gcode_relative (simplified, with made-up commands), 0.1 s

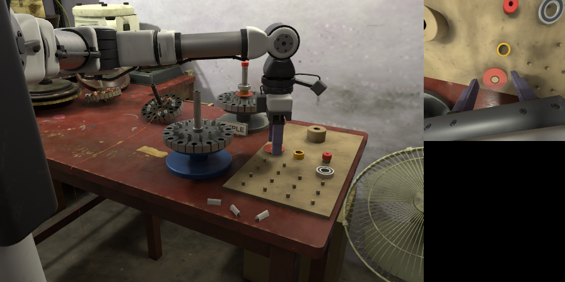R 728 -241 32, 0 -1 -100, -97 -25 0, 62. Base. Camera 9 -319 354, 87 28 -41, 30 -95 -1

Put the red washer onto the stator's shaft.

G4 P0
